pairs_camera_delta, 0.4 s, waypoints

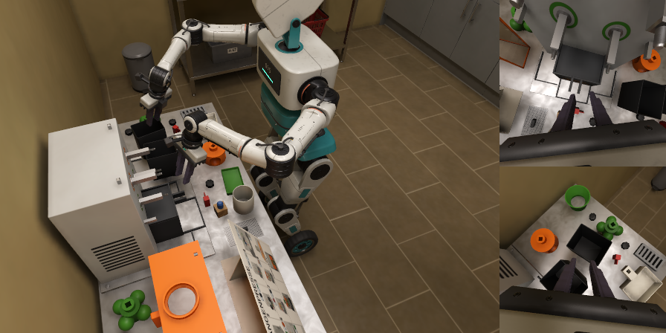R -412 -198 1459, -32 51 80, 56 -58 59, 34. L -244 36 1248, -29 68 67, -67 -65 37, 34. Base. Camera 1190, 0 -66 -75

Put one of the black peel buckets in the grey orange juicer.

R: position x=-28 y=-35 z=+28 rotation rx=+1.9 ry=-21.0 rz=-17.4 | L: position x=-61 y=-71 z=+67 rotation rx=-3.8 ry=+9.8 rz=+7.7 | base forward=+0 left=+0 turn_left=+0.0
